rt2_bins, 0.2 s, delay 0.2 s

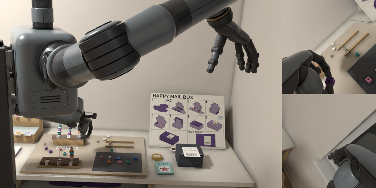R 498 -346 607, 0 0 -100, 100 0 0, 96, tips 17 -13 122, 29 106 123, 6 107 125, -18 107 121. L 285 374 117, 2 0 -100, -52 -86 -1, 6, tips 17 -29 107, 25 -60 108, 6 -44 66, -13 -42 59. Base. Camera -92 -1062 782, 40 87 -28, 91 -40 5

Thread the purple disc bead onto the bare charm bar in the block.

0 128 128 128 128 128 128 0 128 128 128 128 128 128 128 128 128 128 128 128 95 121 144 128 127 148 255 128 127 128 128 130 128 128 128 128 128 128 128 128 128 128
